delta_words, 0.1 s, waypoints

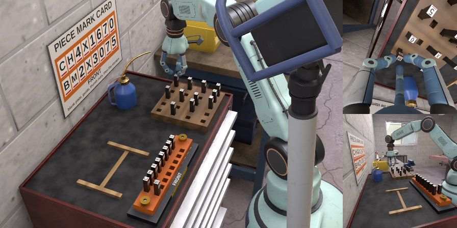R -2 834 1266, 0 100 -2, -39 -1 -92, 20, tips 0 -18 147, 16 9 146, -16 9 146. Base. Camera 933, -1 64 77, 100 2 0

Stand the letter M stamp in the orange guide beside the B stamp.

R down 2 away 1 tipaway 0 open 1t500500500i500499500m500500500 B499500500
